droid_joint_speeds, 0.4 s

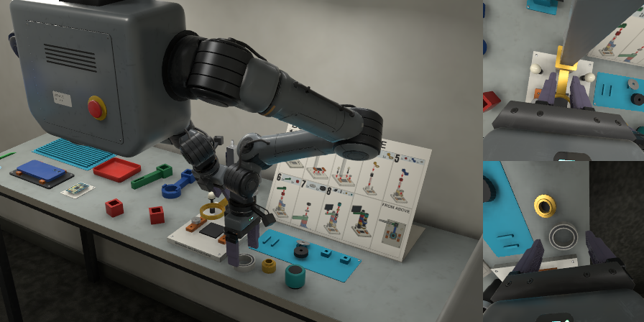R joints 56 35 -107 114 -65 -40 74, 250 -143 39, 0 0 -100, -100 -1 0, 82. L joints 28 22 -72 108 -44 -84 -63, 381 6 105, 51 -1 -86, -1 -100 0, 29. Torso joints 511. Base. Camera -789 -844 914, 74 50 -44, 55 -83 -2

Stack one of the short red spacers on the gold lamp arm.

[0.00, 0.00, 0.00, 0.00, 0.00, 0.00, 0.00, 0.13, 0.32, 0.35, -0.39, 0.35, 0.04, 0.16, 0.16, 0.69, 0.000, 0.000, 0.000, 0.000]
